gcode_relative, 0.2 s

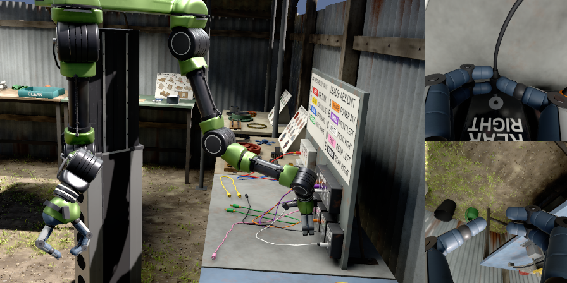R 369 -419 192, 26 -5 -96, 18 98 0, 25, tips 0 -21 130, 12 20 131, -12 20 131. L 516 453 54, 14 11 -99, -62 79 0, 4, tips 0 9 125, 12 -12 130, -12 -12 130. Base. Camera 1354 -896 766, -69 68 -24, 70 72 5

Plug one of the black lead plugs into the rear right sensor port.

T1 G91 G1 X0.0 Y0.0 Z0.0 A0.0 B0.0 C0.0 S24.4
T2 G91 G1 X3.5 Y3.6 Z0.5 A0.0 B0.0 C0.0 S0.0
